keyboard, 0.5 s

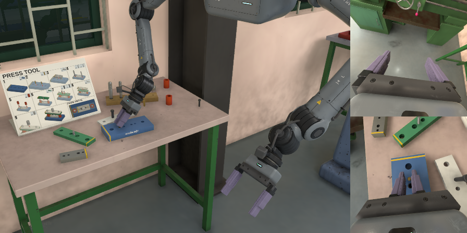R -247 802 1401, -55 77 -33, -52 0 85, 19. L 181 659 732, -60 67 -44, -60 0 80, 94. Base. Camera 854, 1 48 88, 100 -1 0

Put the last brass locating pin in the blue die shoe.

R> d27 r24 w78 e21 j2 z14
